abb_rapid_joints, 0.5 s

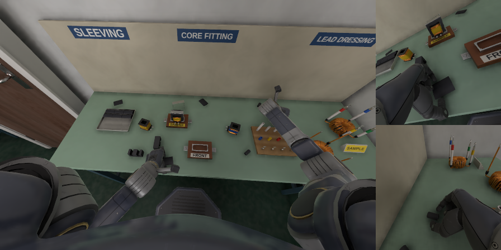R joints 49 54 -81 58 2 -69 142, 624 -483 814, 60 -14 -78, -23 -97 0, 16, tips 16 25 124, 15 68 125, 6 43 74, -10 40 66, -21 39 59. L joints -38 -38 1 129 -25 -61 60, 284 127 797, 4 -17 -98, -97 -22 -1, 29, tips 17 -17 107, 16 -78 107, 6 -44 74, -10 -40 66, -22 -39 59. Torso joints 577. Base. Head 4 57. Camera 101 4 1425, 54 4 -84, 7 -100 0
T_ROB_R: MoveAbsJ [49.0,54.1,-81.1,57.6,1.9,-69.4,141.8], vmax, fine, tool0;
T_ROB_R: g_MoveTo 15.6;
T_ROB_R: Set_thumb [15.9,25.0,124.1];
T_ROB_R: Set_index [15.1,68.0,125.1];
T_ROB_R: Set_middle [6.0,43.2,73.9];
T_ROB_R: Set_ring [-9.9,40.4,66.1];
T_ROB_R: Set_little [-21.4,39.2,59.5];
T_ROB_L: MoveAbsJ [-37.9,-38.1,0.9,128.8,-24.8,-60.7,60.0], vmax, fine, tool0;
T_ROB_L: g_MoveTo 29.2;
T_ROB_L: Set_thumb [16.8,-16.5,106.7];
T_ROB_L: Set_index [16.1,-77.9,107.5];
T_ROB_L: Set_middle [6.1,-43.6,74.2];
T_ROB_L: Set_ring [-9.8,-40.1,65.9];
T_ROB_L: Set_little [-21.7,-39.2,59.5];
Set_torso [577.1];
Set_base [0.0,0.0,0.0];
Set_head [3.8,57.2];

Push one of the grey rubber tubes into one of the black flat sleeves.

T_ROB_R: MoveAbsJ [48.8,53.9,-81.0,57.1,2.3,-68.9,141.7], vmax, fine, tool0;
T_ROB_R: g_MoveTo 4.1;
T_ROB_R: Set_thumb [16.1,33.1,122.2];
T_ROB_R: Set_index [16.3,59.8,123.0];
T_ROB_R: Set_middle [6.0,43.2,70.9];
T_ROB_R: Set_ring [-9.9,40.4,63.1];
T_ROB_R: Set_little [-20.4,39.1,56.5];
T_ROB_L: MoveAbsJ [-37.8,-37.9,1.0,128.1,-24.8,-60.5,60.0], vmax, fine, tool0;
T_ROB_L: g_MoveTo 29.8;
T_ROB_L: Set_thumb [16.4,-15.6,106.5];
T_ROB_L: Set_index [16.1,-78.1,107.5];
T_ROB_L: Set_middle [6.1,-43.6,74.7];
T_ROB_L: Set_ring [-9.8,-40.2,65.9];
T_ROB_L: Set_little [-21.5,-39.2,59.5];
Set_head [3.9,57.0];
